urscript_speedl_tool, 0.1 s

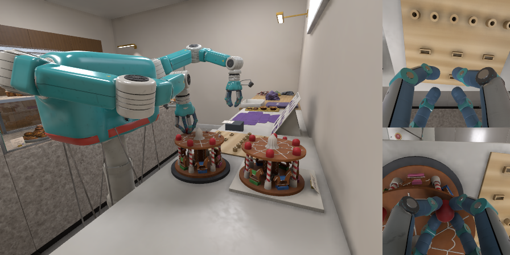R -26 227 783, 9 98 18, 94 -14 32, 17, tips 0 -16 123, 14 0 123, 0 15 122, -16 0 123. L 224 166 1027, -1 100 0, 32 0 -95, 26, tips 0 19 123, 20 0 123, 0 -20 123, -19 0 123. Base. Camera 1224, -1 27 96, 100 5 0

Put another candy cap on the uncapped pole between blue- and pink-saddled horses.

speedl(in_tool([-0.002, -0.005, 0.015, 0.00, 0.00, 0.00]), a=5) # right
rq_move(250) # right
set_thumb([0.000, -0.048, 0.024]) # right
set_index([0.060, 0.000, 0.030]) # right
set_middle([0.000, 0.067, 0.037]) # right
set_ring([-0.062, 0.000, 0.034]) # right
speedl(in_tool([0.000, 0.000, 0.000, 0.00, 0.00, 0.00]), a=5) # left
rq_move(203) # left
set_thumb([0.000, 0.000, 0.000]) # left
set_index([0.000, 0.000, 0.000]) # left
set_middle([0.000, 0.000, 0.000]) # left
set_ring([0.000, 0.000, 0.000]) # left
set_base([0.000, 0.000, 0.00])
